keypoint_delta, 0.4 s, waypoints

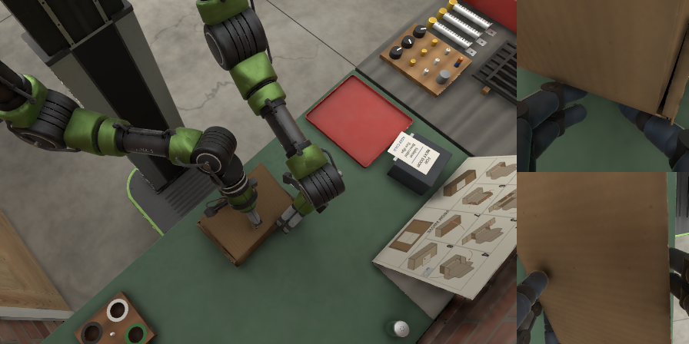R -77 877 271, -5 100 5, -63 -7 78, 97, tips 0 -56 146, 12 56 147, -12 58 146. L 42 942 251, -44 86 -27, 56 50 66, 26, tips 0 22 145, 12 -20 146, -12 -21 147. Base. Camera 989, -4 92 38, 100 4 0

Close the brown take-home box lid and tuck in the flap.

R490523509513490490518510483t500500500i500499500m500495501 L499500500503502504498498498t500500500i500499501m500500500 B500500500
